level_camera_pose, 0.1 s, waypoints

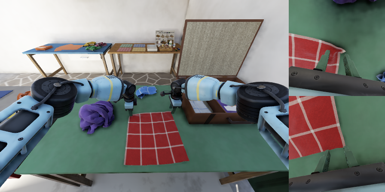R 195 525 450, -1 100 -1, -5 1 100, 39. L -93 529 434, 1 100 -1, -3 1 100, 39. Base. Head 0 41. Camera 1377, 0 66 75, 100 0 0
R549631362499600499495501600039 L477632359501600499497501600039 B500500500 E500500

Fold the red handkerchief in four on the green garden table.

R548638364499600500496500600039 L477639358500600499499501600039 B501500500 E500505
